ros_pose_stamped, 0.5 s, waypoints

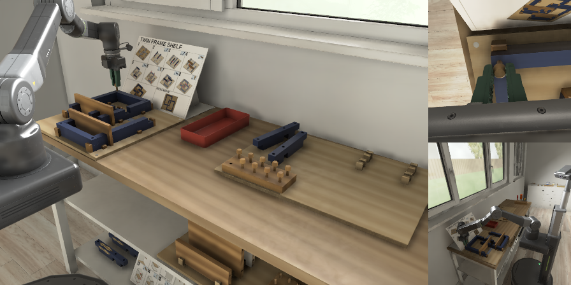R 682 392 91, 0 -1 -100, 2 -100 1, 15. Base. Camera -293 -989 609, 69 58 -44, 64 -77 0
pose: {position: {x: 0.6819, y: 0.3922, z: 0.0913}, orientation: {x: 1.000, y: 0.009, z: 0.001, w: 0.003}}
gripper: {position: 0.0154}
base: {forward: 0.0000, left: 0.0000, turn_left: 0.000}

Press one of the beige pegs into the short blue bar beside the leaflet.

pose: {position: {x: 0.6818, y: 0.3920, z: 0.0675}, orientation: {x: 1.000, y: 0.009, z: 0.002, w: 0.003}}
gripper: {position: 0.0000}
base: {forward: 0.0000, left: -0.0002, turn_left: 0.000}
